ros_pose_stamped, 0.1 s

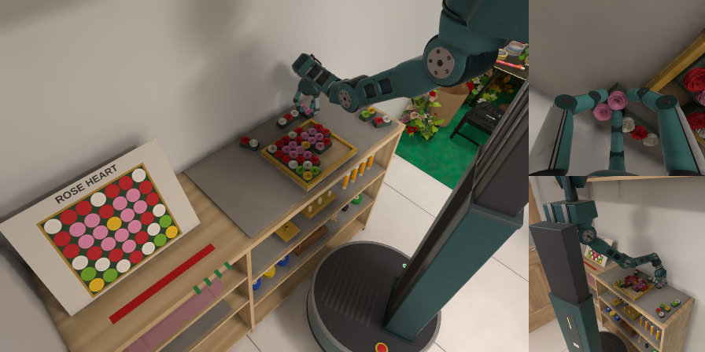R 488 -339 806, 0 0 -100, 17 99 0, 33, tips 0 -24 152, 22 13 152, -22 13 152. Base. Camera 129 765 1731, 29 -58 -76, -89 -45 0
pose: {position: {x: 0.4884, y: -0.3386, z: 0.8062}, orientation: {x: 0.086, y: 0.996, z: -0.001, w: 0.002}}
gripper: {position: 0.0333}
thumb: {thumb_x: 0.0000, thumb_y: -0.0245, thumb_z: 0.1525}
index: {index_x: 0.0218, index_y: 0.0126, index_z: 0.1523}
middle: {middle_x: -0.0218, middle_y: 0.0126, middle_z: 0.1522}
base: {forward: 0.0000, left: 0.0000, turn_left: 0.000}

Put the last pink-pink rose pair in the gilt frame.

pose: {position: {x: 0.4883, y: -0.3386, z: 0.8062}, orientation: {x: 0.086, y: 0.996, z: -0.001, w: 0.002}}
gripper: {position: 0.0137}
thumb: {thumb_x: 0.0000, thumb_y: -0.0206, thumb_z: 0.1525}
index: {index_x: 0.0185, index_y: 0.0110, index_z: 0.1523}
middle: {middle_x: -0.0184, middle_y: 0.0109, middle_z: 0.1522}
